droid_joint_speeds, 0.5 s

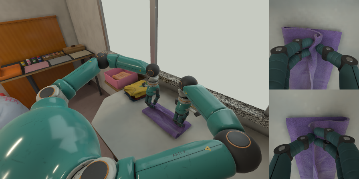R joints 123 63 -79 94 -81 89 59, 564 -157 47, -1 1 -100, -100 1 1, 0, tips 0 -6 144, 12 7 145, -12 6 145. L joints 133 47 -91 85 -75 82 65, 568 45 45, 0 0 -100, 100 0 0, 6, tips 0 11 143, 12 -10 145, -12 -13 146. Torso joints 275. Base. Camera 105 -401 598, 50 66 -56, 77 -64 -8

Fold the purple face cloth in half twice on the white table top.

[-0.04, -0.04, -0.02, -0.08, -0.04, -0.04, -0.05, 1.00, 0.000, 0.000, 0.000, 0.000, 0.000, 0.000, 0.000, 0.000, 0.000, -0.04, -0.04, -0.01, -0.09, -0.03, -0.03, -0.05, 1.00, 0.000, 0.000, 0.000, 0.000, 0.000, 0.000, 0.000, 0.000, 0.000, 0.000, 0.000, 0.000, 0.000]
